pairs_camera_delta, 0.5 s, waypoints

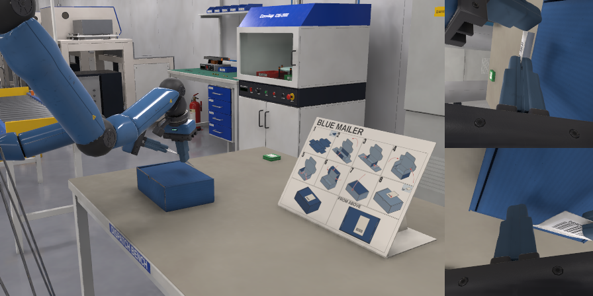R -118 28 1503, 13 88 46, -91 -9 41, 0. L -186 0 1527, 90 32 29, -35 94 4, 0. Base. Camera 1342, -1 -97 -24

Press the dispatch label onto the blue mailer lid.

R: position x=+0 y=+3 z=+3 rotation rx=+0.0 ry=+0.2 rz=+0.1 grip=+1 | L: position x=-6 y=+56 z=+11 rotation rx=-0.1 ry=+0.2 rz=+0.0 grip=-1 | base forward=+0 left=+0 turn_left=+0.0
